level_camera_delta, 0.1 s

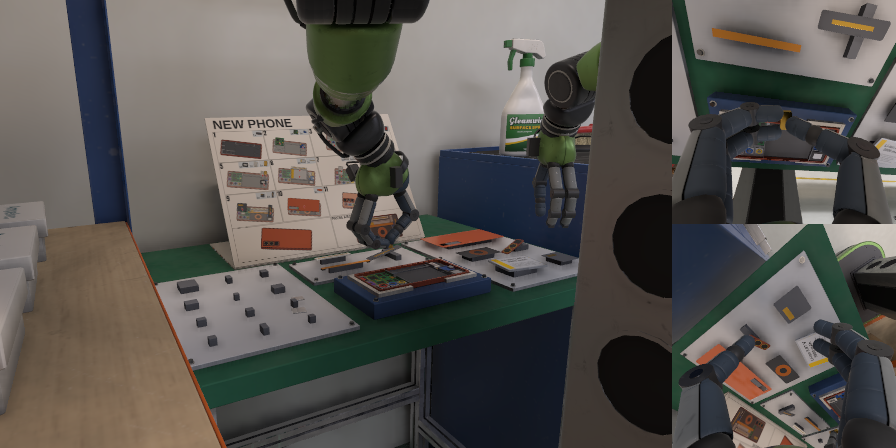R 375 184 844, 0 100 0, -5 0 -100, 65, tips 0 -42 146, 12 40 147, -12 40 147. L 76 216 760, 5 100 3, 86 -6 52, 2, tips 0 10 129, 12 -9 130, -12 -9 130. Base. Camera 271, 0 23 97, 100 2 0

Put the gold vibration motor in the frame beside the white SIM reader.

R500500500500500500501t500500500i500500500m500500500 L567504503501505498498t500498499i500501500m500502499
